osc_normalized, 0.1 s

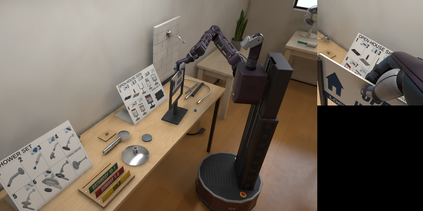R 486 -65 349, 16 40 -90, 97 -23 8, 0, tips 12 33 105, 18 45 105, 4 44 104, -11 42 102, -22 42 92. Base. Camera 491 1464 1161, 6 -81 -58, -100 -9 3

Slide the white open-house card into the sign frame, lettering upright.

[-0.002, 0.005, -0.121, 0.000, 0.000, 0.000, 1.00, 0.000, 0.000, 0.000, 0.000, 0.000, 0.000, 0.000, 0.000, 0.000, 0.000, 0.000, 0.000, 0.000, 0.000, 0.000, 0.000, 0.000, 0.000]
